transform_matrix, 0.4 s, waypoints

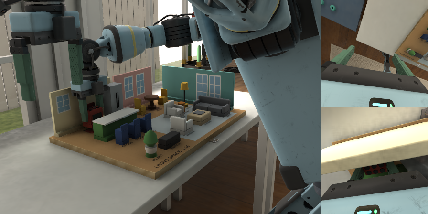R 599 -6 67, 0 0 -100, -20 -98 0, 53. L 385 376 269, 0 1 -100, 0 -100 -1, 110. Base. Camera -3 797 393, 39 -87 -30, -91 -40 -3
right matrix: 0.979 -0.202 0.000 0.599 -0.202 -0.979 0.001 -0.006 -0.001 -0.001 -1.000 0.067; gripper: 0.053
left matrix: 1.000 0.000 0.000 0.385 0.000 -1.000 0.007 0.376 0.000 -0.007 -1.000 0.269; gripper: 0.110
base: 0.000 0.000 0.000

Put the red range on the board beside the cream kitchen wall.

right matrix: 0.979 -0.202 0.001 0.600 -0.202 -0.979 0.002 -0.006 0.001 -0.002 -1.000 0.065; gripper: 0.043
